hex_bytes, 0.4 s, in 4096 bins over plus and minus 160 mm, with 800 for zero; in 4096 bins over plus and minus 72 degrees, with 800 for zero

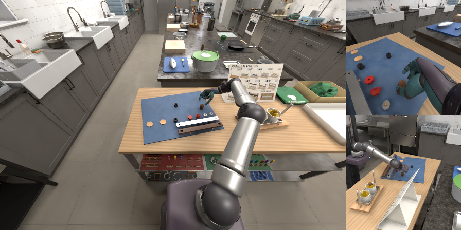R 227 579 656, -47 79 -39, -64 0 77, 26, tips 14 18 124, 15 75 125, 6 43 74, -10 40 66, -22 39 60. Base. Head 0 48. Camera 1511, 0 74 67, 100 0 0

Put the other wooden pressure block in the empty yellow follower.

8207FE7E3801652815BA5800800800800800800800800800800800800800800800800800800800800
